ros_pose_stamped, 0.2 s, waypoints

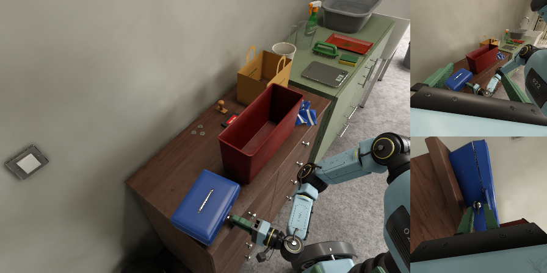R 498 -207 36, 82 -58 -1, 0 -1 100, 24. L 352 97 463, 4 -97 -24, -95 4 -30, 110. Camera 560 197 971, 1 -66 -75, -99 8 -9
right_pose: {position: {x: 0.4976, y: -0.2067, z: 0.0362}, orientation: {x: 0.632, y: 0.324, z: 0.327, w: 0.624}}
right_gripper: {position: 0.0239}
left_pose: {position: {x: 0.3516, y: 0.0968, z: 0.4633}, orientation: {x: 0.474, y: -0.629, z: 0.507, w: 0.351}}
left_gripper: {position: 0.1100}

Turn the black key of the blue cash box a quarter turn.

right_pose: {position: {x: 0.5122, y: -0.2167, z: 0.0323}, orientation: {x: 0.633, y: 0.322, z: 0.324, w: 0.624}}
left_pose: {position: {x: 0.3517, y: 0.0968, z: 0.4633}, orientation: {x: 0.474, y: -0.629, z: 0.507, w: 0.351}}
